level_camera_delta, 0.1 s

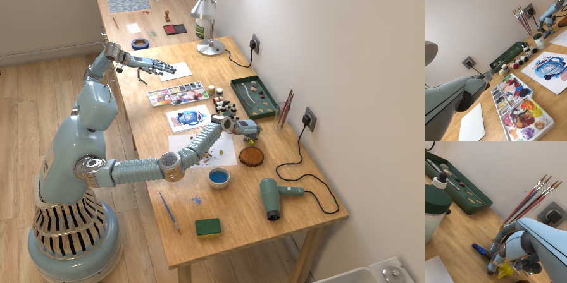R 208 1352 1348, 3 100 2, 88 -3 48, 18, tips 16 70 126, 25 105 127, 7 105 126, -9 63 66, -21 60 58. L -276 1255 1642, 0 100 -1, -95 -1 -30, 54, tips 57 -140 60, 29 -204 87, 5 -218 92, -20 -206 88, -44 -175 77. Camera 2117, 2 72 70, 100 -3 0

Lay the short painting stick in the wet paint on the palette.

R500501499500499500491t500504499i500497499m500496500r500500496l501500497 L500500500500500500501t500500501i500501499m500501501r500500500l500500500
